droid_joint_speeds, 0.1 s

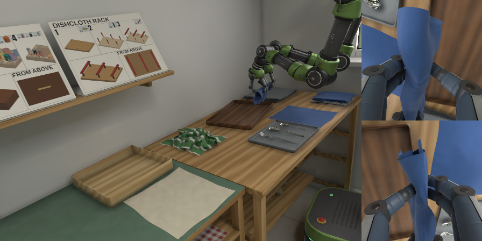R joints -20 10 103 -9 -82 -165, 524 -70 159, -14 -1 -99, -99 -6 14, 5, tips 0 -13 145, 12 9 146, -12 10 147. L joints -22 11 101 -13 -83 -156, 528 54 158, -15 -1 -99, 99 6 -15, 15, tips 0 16 145, 12 -15 147, -12 -18 147. Torso joints 714. Base. Camera -91 1567 635, 59 -73 -35, -80 -59 -12

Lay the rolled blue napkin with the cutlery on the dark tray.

[0.00, -0.01, 0.01, 0.00, 0.00, 0.00, 1.00, 0.000, 0.000, 0.000, 0.000, 0.000, 0.000, 0.000, 0.000, 0.000, -0.01, 0.00, 0.01, -0.01, 0.00, 0.01, 0.99, 0.000, 0.000, 0.000, 0.000, 0.000, 0.000, 0.000, 0.000, 0.000, 0.000, -0.001, -0.021, 0.01]
